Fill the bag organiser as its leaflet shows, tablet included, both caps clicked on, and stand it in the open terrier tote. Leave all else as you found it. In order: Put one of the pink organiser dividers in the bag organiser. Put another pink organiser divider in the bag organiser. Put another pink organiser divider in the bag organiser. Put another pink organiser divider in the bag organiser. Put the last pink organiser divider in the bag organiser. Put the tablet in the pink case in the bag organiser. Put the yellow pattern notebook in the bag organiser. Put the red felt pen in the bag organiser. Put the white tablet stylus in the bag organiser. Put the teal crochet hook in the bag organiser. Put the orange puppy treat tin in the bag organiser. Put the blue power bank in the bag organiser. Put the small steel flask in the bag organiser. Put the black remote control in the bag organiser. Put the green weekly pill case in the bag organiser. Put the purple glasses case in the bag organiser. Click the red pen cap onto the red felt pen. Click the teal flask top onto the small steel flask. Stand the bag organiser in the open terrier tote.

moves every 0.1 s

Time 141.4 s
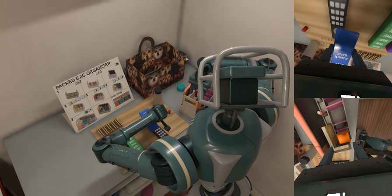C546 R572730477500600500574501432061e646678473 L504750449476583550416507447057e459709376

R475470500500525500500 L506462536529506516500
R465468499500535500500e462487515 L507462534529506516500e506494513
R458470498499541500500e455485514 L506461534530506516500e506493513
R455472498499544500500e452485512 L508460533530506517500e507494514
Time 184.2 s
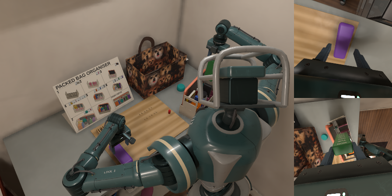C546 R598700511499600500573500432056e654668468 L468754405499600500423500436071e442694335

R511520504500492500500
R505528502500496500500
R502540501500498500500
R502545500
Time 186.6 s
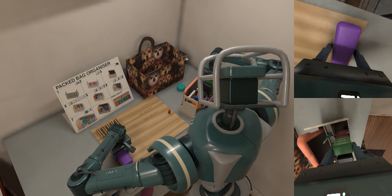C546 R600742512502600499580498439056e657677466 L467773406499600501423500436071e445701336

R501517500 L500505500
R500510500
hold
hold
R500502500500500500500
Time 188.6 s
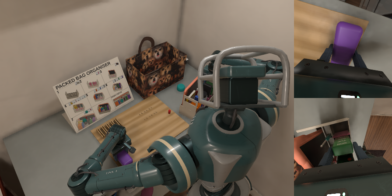C546 R600746512503600499579497439062e656679467 L467774406499600501423500436057e445702336

R499482500 L501484502501500500500
R497469499500502500500 L504474509504501502500
R491460497501507500500 L511471520511503506500
R482457493500513500500 L518471535518504510500
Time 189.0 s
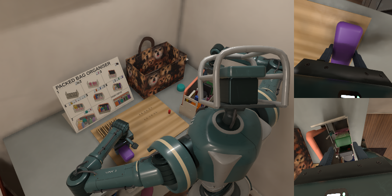C546 R598732511502600499575498434062e657676467 L470764412494599512421502438057e444700337

R469459488500521500500 L525469548524505514500
R458464483500529500500 L530467556529506516500
R450470479500535500500e470489517 L533464559531506517500e509514537
R446473477500538500500e464487517 L533463559532506517500e512515540
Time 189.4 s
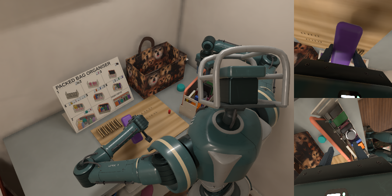C546 R580718504502600499541498409062e648673472 L483749435475582551415507447057e446704348

R444474477501540500500e460487516 L533461559532507517500e517516542
R445475477501540500500e457488514 L533462558531507517500e521517542
R445475476500540501500e454486512 L534461557531507517500e524515542
R444475476500540501500e452485509 L535460556532507517500e526513541
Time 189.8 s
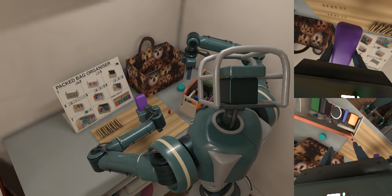C546 R557707494501600499485499401062e630667478 L497733459466544583409507459057e455711366

R444475477500540501500e449483505 L535460555531506517500e528509541
R444475477501540501500 L533464549528506516500e527505537
R444477476501540501500 L526472538522505513500e522502528
R443481475500540500500 L517481525515504509500
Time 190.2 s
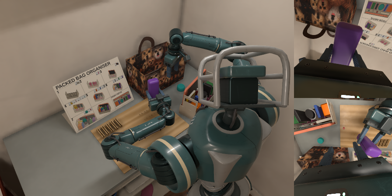C546 R533697485501600499434500425062e608660479 L510719477468504594405501467057e465713381

R443485476500541500500 L508491512507502505500
R448490478501537501500
R460494483501529501500 L499501500
R474498489501520501500 L499501500500500500500
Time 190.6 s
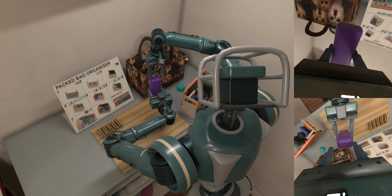C546 R513693476501600499407501464062e587655474 L511718479469500595405500469057e467713383

R488500496
hold
hold
hold
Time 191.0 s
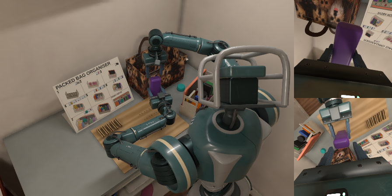C546 R512693476500600500405500468062e584655473 L511718479469500595405500469057e467714383

R503511500499500500511
R505522501e508508505
R504526501
R502522500
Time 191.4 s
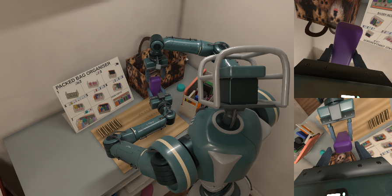C546 R513701476500600499405500469073e586658474 L511718479469500595405500469057e467714383

R500514499
hold
R500500500
hold
R500500500499500500460
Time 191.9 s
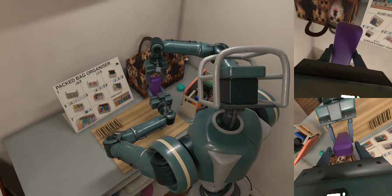C546 R513704476500600499405500469073e587660475 L511718479469500595405500469057e467714383

R500500500499500500460
R500500500500500500460
hold
hold
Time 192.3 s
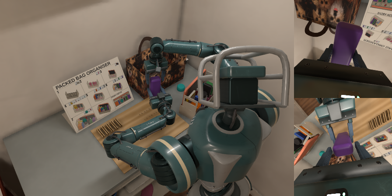C546 R513704476500600499405500469069e587660475 L511718479469500595405500469057e467714383

hold
R500500500500500500460
R500500500500500500460
R500500500500500500490
R500500500500500500490
R500500500500500500490
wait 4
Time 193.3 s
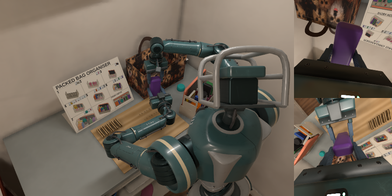C546 R513704476500600499405500469058e587660475 L511718479469500595405500469057e467714383

L500499500500500500514
hold
hold
hold
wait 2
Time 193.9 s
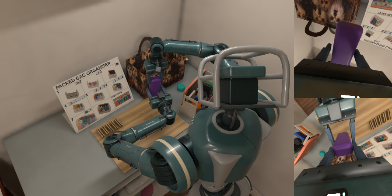C546 R513704476500600499405500469058e587660475 L511718479469500595405500469071e467714383

L502501493
L506501480
L506501472497500499500e494503490
L502502474492501498500e490497490
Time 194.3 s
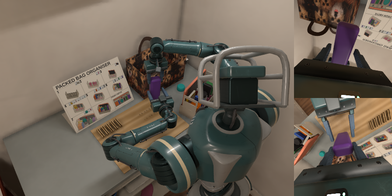C546 R513704476500600498405500469058e587660475 L512718472469502595405500469071e466715381

L491505482484502496500e483488489
L480509491475504494500e477478488
R507497503500496500500 L473510496468505493500e474468489
R520493510500487500500 L470511497464506492500e476462491
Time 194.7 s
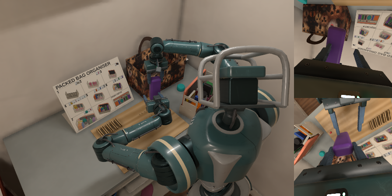C546 R514703476500600499406500467058e587660475 L505722467474534590404498474071e457707376

R536488518500477500500 L470511496463506491500e480460494
R551485525500467500500 L469511494463505491500
R559482529500462500500 L473508493467505492500
R562482530500460500500 L479506494473504493500
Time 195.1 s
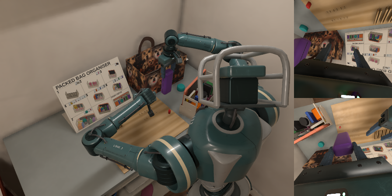C546 R533698486500600499428499430058e605659479 L492725466487576563402498482071e451692374

R562484530500459500500e553500500 L487504496481503495500
R563487531500458499500
R564490532500457499500
R564494531500457500500 L500500499500500500500
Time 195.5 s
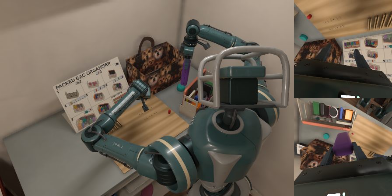C546 R559692498500600499481499402058e627661478 L489726465492586550401500485071e451689376

R565497532500458500500
R565497532501458500500e541505487
R563498531501458499500
R561500529501459499500
